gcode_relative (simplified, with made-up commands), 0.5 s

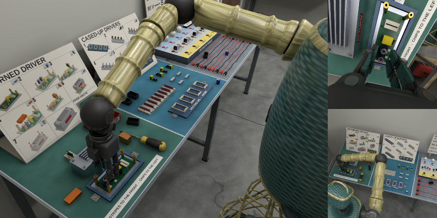R 590 278 65, 0 0 -100, -100 2 0, 32. Base. Camera 197 647 726, 37 -69 -62, -87 -49 3

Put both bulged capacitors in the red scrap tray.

G91 G1 X-1.5 Y1.5 Z-20.0 A0.2 B0.0 C-0.3 S32.0
